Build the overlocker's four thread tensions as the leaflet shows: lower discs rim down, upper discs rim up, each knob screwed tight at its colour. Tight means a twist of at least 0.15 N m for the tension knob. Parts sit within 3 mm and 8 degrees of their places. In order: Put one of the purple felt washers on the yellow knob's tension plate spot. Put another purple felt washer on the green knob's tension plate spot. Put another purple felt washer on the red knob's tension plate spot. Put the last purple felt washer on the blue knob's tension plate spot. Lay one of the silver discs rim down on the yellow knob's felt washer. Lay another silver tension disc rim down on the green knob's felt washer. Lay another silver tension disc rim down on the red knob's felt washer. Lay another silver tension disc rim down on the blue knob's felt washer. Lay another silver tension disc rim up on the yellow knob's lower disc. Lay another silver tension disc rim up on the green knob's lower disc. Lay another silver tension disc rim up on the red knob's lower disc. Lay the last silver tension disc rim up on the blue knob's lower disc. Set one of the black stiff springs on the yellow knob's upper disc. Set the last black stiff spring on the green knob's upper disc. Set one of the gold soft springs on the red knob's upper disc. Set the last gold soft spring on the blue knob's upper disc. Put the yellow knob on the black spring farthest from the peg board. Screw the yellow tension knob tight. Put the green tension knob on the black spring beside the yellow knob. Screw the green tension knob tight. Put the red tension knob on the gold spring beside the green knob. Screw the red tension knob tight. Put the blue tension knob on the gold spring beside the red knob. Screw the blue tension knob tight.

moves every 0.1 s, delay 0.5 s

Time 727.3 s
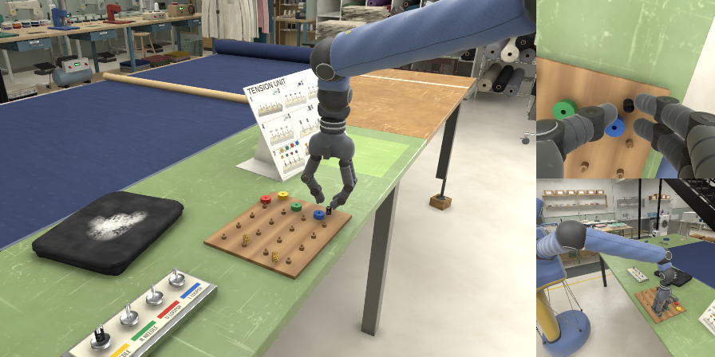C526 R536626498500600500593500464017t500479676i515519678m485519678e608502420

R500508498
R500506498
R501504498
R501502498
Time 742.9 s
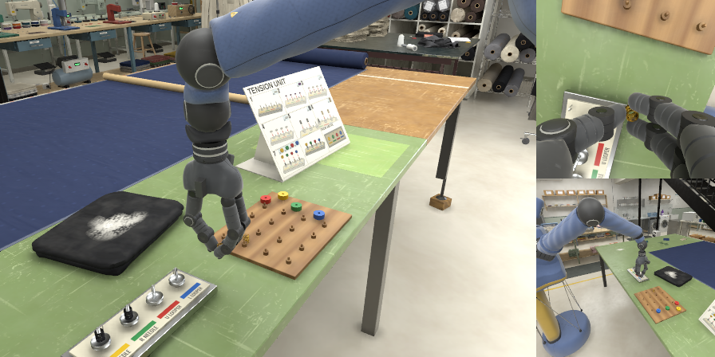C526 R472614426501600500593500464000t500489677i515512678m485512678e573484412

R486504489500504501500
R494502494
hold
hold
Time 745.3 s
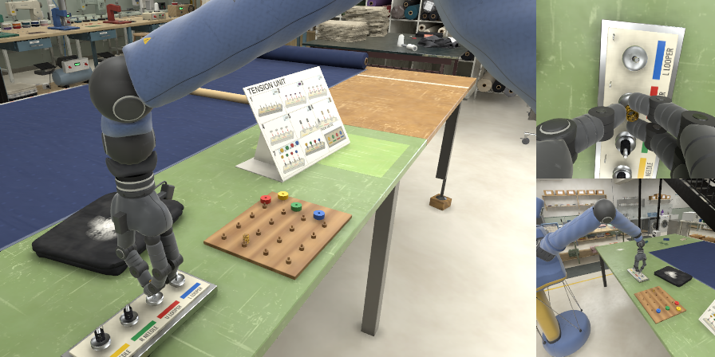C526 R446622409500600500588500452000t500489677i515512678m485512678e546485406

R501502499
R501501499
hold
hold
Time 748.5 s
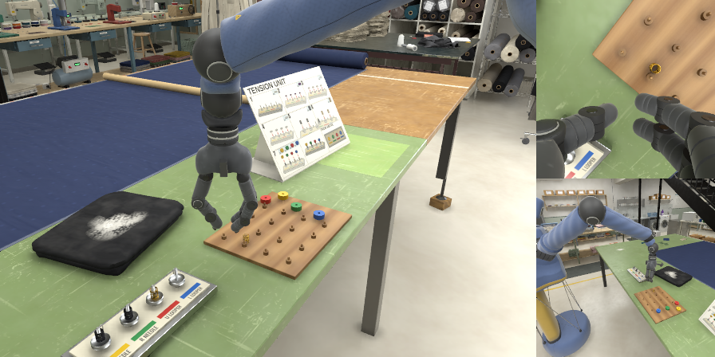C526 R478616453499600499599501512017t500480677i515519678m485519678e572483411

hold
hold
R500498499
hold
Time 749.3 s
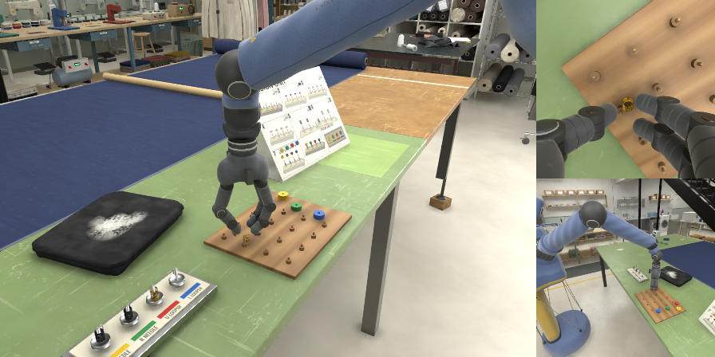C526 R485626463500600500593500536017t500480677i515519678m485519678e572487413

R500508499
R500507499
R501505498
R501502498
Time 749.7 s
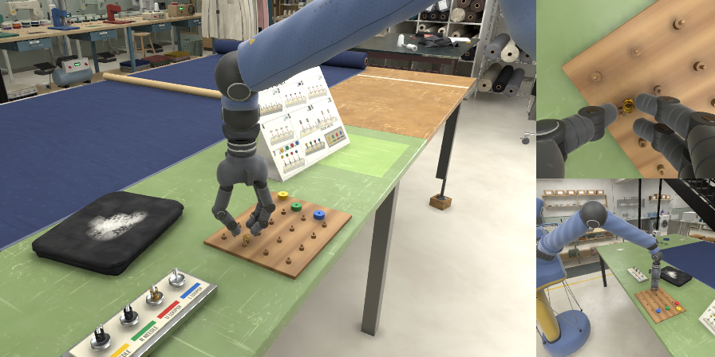C526 R485627463500600500591500541017t500480677i515519678m485519678e571487413

hold
hold
Rt500506500i500495500m500495500
hold
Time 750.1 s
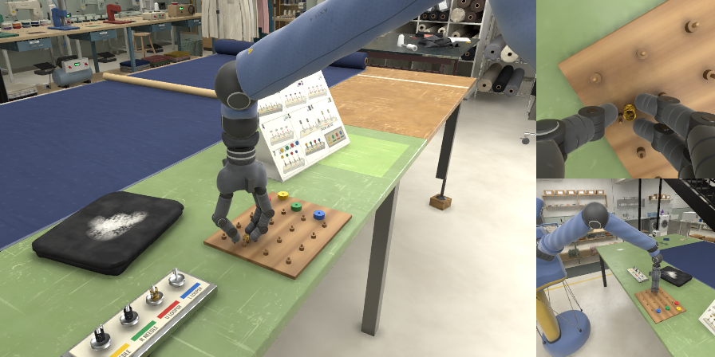C526 R485631463500600500589500545017t500480677i515519678m485519678e569488414

Rt500506500
Rt500506500i500495500m500495500
Rt500506500i500495500m500495500
Rt500506500i500495500m500495500
Rt500500499i500495500m500500499
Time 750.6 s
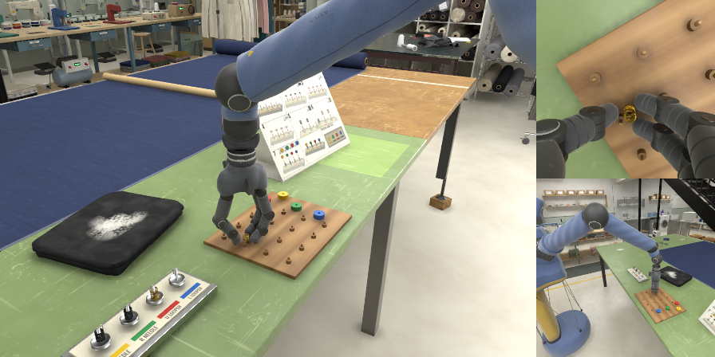C526 R485632463500600500589500545013t500482677i515518678m485518678e569489414

Rt500503499i500499500m500498499
Rt500504498m500497498
Rm500496499
Ri500500499m500497499
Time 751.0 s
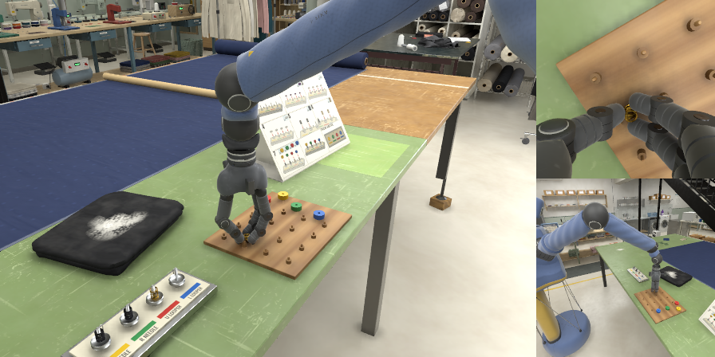C526 R485632463500600500589500545002t500488677i515512678m485513679e569489414

Ri500499499
hold
hold
hold
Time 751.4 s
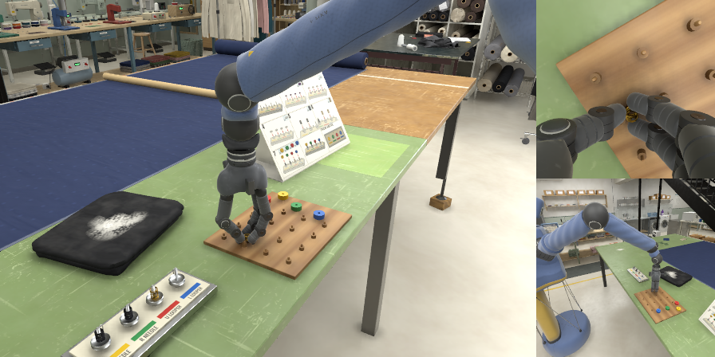C526 R485632463500600500589500545000t500489677i515511678m485513678e569489414

hold
R501494499
R501488499500501500500
R500478497500505500500
R497470494500509500500
R490465485500512500500
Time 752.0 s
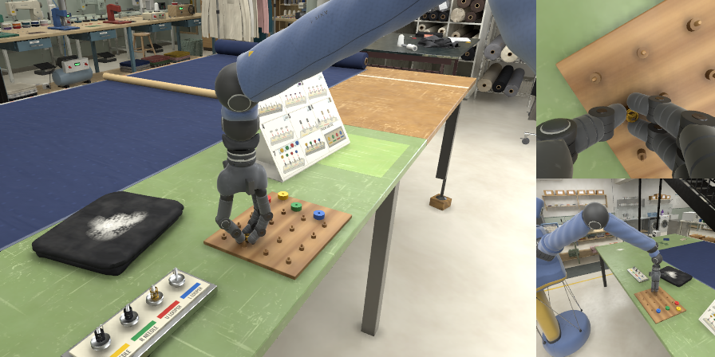C526 R485632463500600500589500545000t500490677i515511678m485513678e569489414

R483467475500514500500e497493496
R476476466500515500500
R471488461500516500500
R469496458500516499500
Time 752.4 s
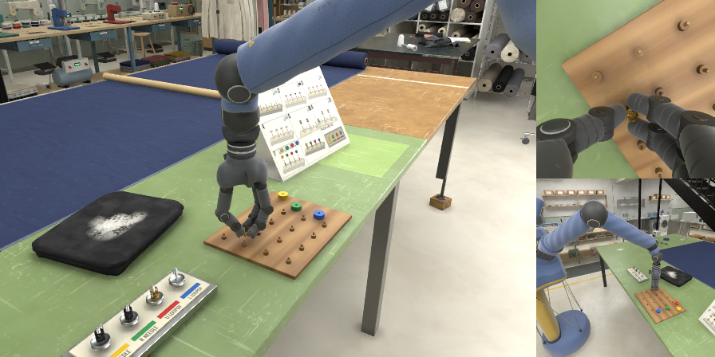C526 R484626463500600500592500540000t500490677i515511678m485513678e571487413

R469498458500516499500
R470499458500516500500
R471499459499516501500
R474500463499515501500e481509500
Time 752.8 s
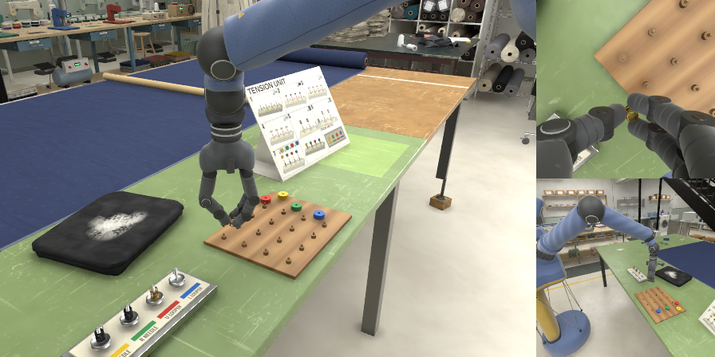C526 R476614452499600500598501520000t500490677i515511678m485513678e572482411

R478501470500515501500
R485503478500513500500
R491504485499511500500
R496502492499507501500
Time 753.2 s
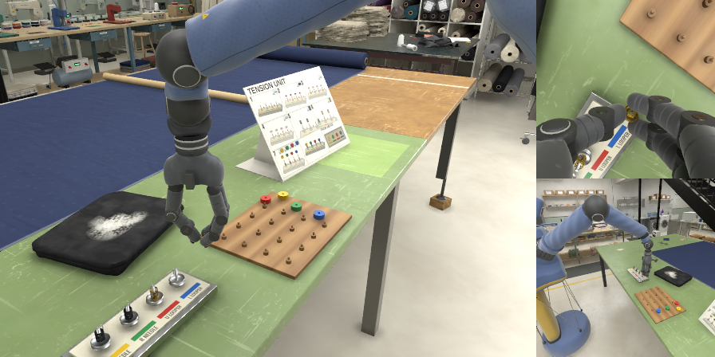C526 R463615434500600501600500496000t500490677i515511678m485513678e563481408

R500500497
hold
hold
hold
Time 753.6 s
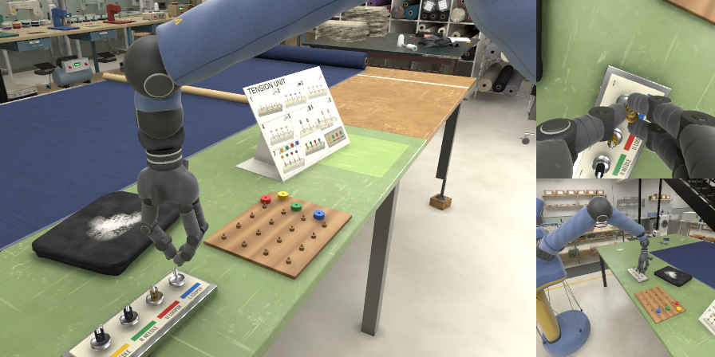C526 R455616423500600500597500476000t500490677i515511678m485513678e555482407

R499498499
hold
R500500499
R501502499
R501502499
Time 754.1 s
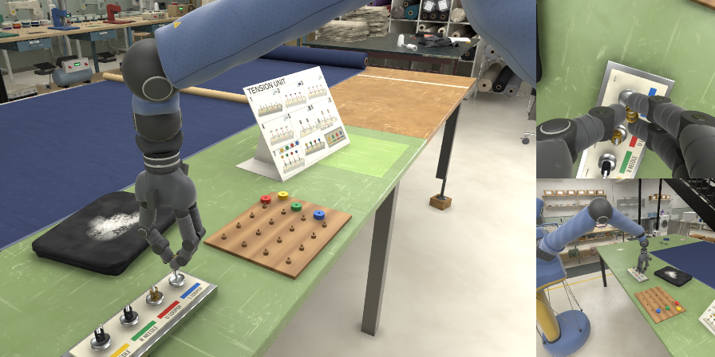C526 R454617422499600500596501471000t500490677i515511678m485513678e555484408

R500502499
R500503498
R501503498
R501503499
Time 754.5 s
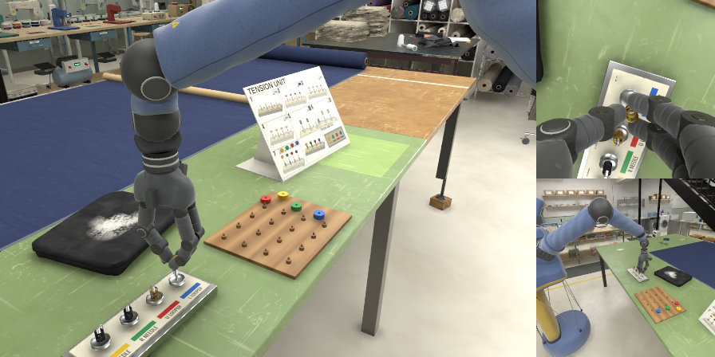C526 R454617422499600500596500471000t500490677i515511678m485513678e555484408

R501503499
R500503499
R501503498
R501503498
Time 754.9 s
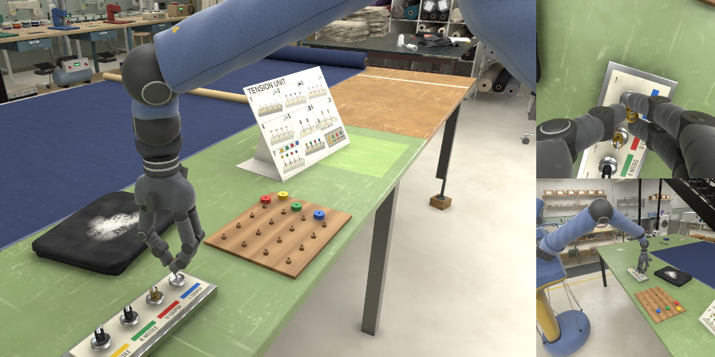C526 R453619422499600500596500471000t500490677i515511678m485513678e554485408

R501503499
R500503499
R501503499
R501503498
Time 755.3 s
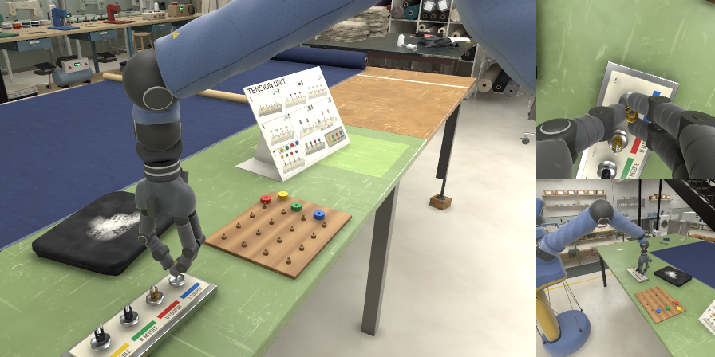C526 R454621422499600500596500471000t500490677i515511678m485513678e554485408

R501503498
R500502499
hold
hold
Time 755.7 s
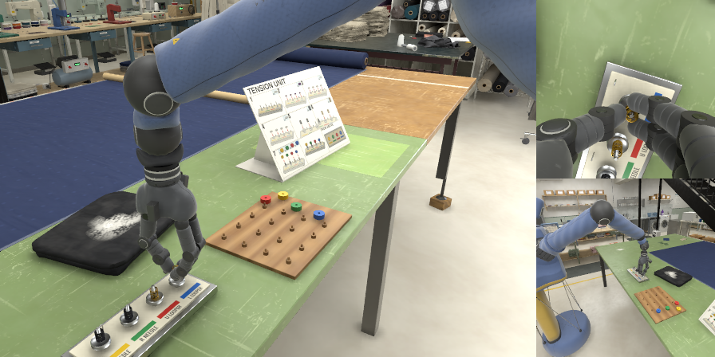C526 R454623422499600500596500471000t500490677i515511678m485513678e553486409

R501499498
hold
hold
Rt500502500
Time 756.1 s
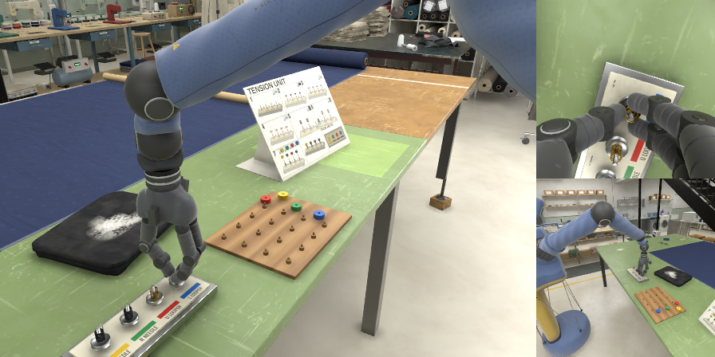C526 R454625422499600500596500471000t500490677i515511678m485513678e552487409

Rt500501500m500499500
Rt500499500i500501500m500501500
Rt500498499i500503500m500502500
Rt500497499i500504500m500504500
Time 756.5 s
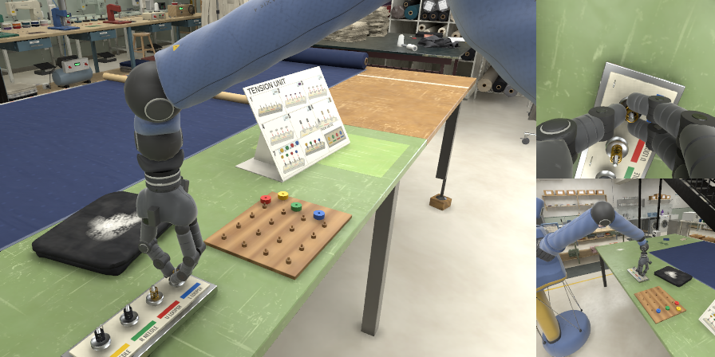C526 R454625422499600500596501471000t500490677i515511678m485513678e552487409

Rt500496500i500505500m500505500
Rt500492500i500509500m500509500
Ri500510501m500509500
Ri500509501m500508500
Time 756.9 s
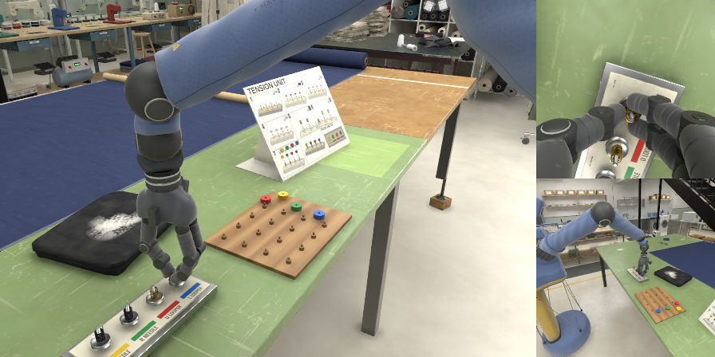C526 R454625422499600500596500471001t500489677i515511678m485513678e552487409

Ri500502501m500504501
R500497499t500494500i500504500m500503500
R500492499t500493500i500504500
R501485499i500504500m500501500
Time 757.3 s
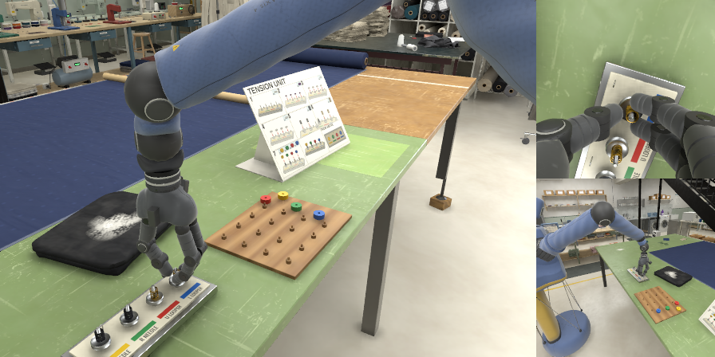C526 R454625422499600500596500471010t500484677i515515677m485518678e552487409

R504477503500499500500i500502500
R508472510e508493499
R515478524500498499500e512498503
R522488537
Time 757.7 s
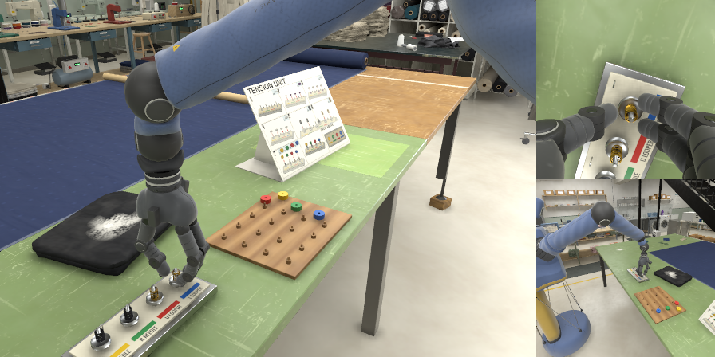C526 R454625422499600500596500471023t500479677i515522678m485525678e552487409

R527496545500498500500
R527498545501497500500
R527497544501497500500
R526497543501498500500
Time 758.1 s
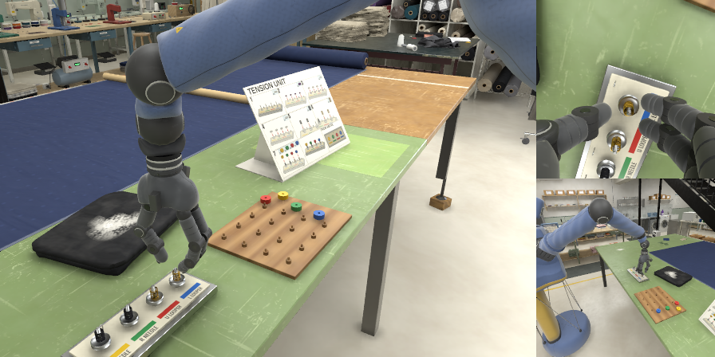C526 R455617424499600500596501472031t500473677i515526678m485526678e556484408

R526498544501498500500e507510506
R526498543501497499500e504511506
R527499544501497499500e502510505
R527498544501497500500
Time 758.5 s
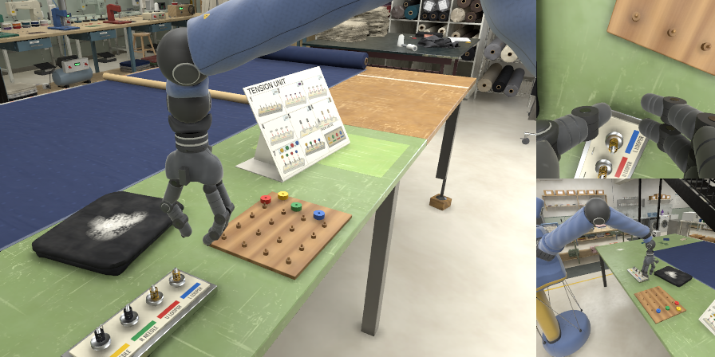C526 R465615442499600499597500476031t500473677i515526678m485526678e564484411

R527498543501498500500
R527497544501498500500
R527498544501497500500
R527499544501497499500
